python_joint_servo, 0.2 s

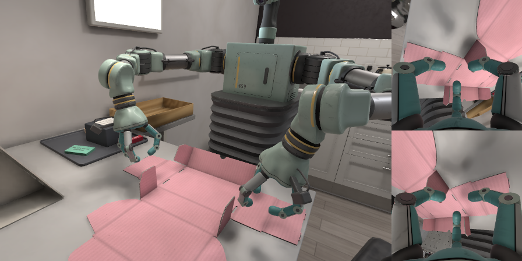R joints 89 26 -94 72 -99 87 -19, 596 -94 76, -3 34 -94, -81 -55 -17, 46, tips 0 -31 133, 27 16 133, -26 15 133. L joints 85 48 -87 85 -105 90 -16, 562 246 76, 4 -34 -94, 91 -38 17, 46, tips 0 31 133, 27 -16 133, -27 -15 133. Torso joints 326. Base. Camera 978 379 381, -76 -56 -34, -61 79 5
right.servo_j([1.553, 0.457, -1.636, 1.249, -1.733, 1.513, -0.324])
right.gripper.move(0.046)
right.move_thumb(0.000, -0.031, 0.133)
right.move_index(0.027, 0.016, 0.133)
right.move_middle(-0.026, 0.015, 0.133)
left.servo_j([1.480, 0.836, -1.514, 1.478, -1.832, 1.568, -0.280])
left.gripper.move(0.046)
left.move_thumb(0.000, 0.031, 0.133)
left.move_index(0.027, -0.016, 0.133)
left.move_middle(-0.027, -0.015, 0.133)
torso.move(0.326)
base.move(0.000, 0.000, 0.000)

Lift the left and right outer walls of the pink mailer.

right.servo_j([1.554, 0.591, -1.704, 1.466, -1.828, 1.492, -0.221])
right.move_thumb(0.000, -0.030, 0.133)
right.move_index(0.027, 0.016, 0.132)
left.servo_j([1.464, 0.964, -1.571, 1.655, -1.923, 1.567, -0.218])
left.gripper.move(0.047)
left.move_middle(-0.027, -0.015, 0.132)
